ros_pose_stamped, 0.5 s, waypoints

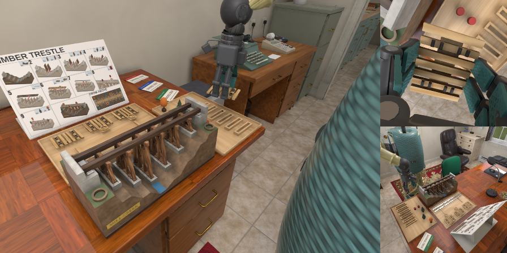R 564 -152 218, 0 1 -100, 48 -88 0, 71. Base. Camera 111 330 525, 64 -50 -58, -59 -81 4
pose: {position: {x: 0.5640, y: -0.1523, z: 0.2185}, orientation: {x: -0.969, y: -0.248, z: -0.003, w: 0.003}}
gripper: {position: 0.0711}
base: {forward: 0.0000, left: 0.0000, turn_left: 0.000}

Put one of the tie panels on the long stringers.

pose: {position: {x: 0.5704, y: -0.0842, z: 0.2329}, orientation: {x: -0.854, y: -0.520, z: 0.001, w: 0.002}}
gripper: {position: 0.0614}
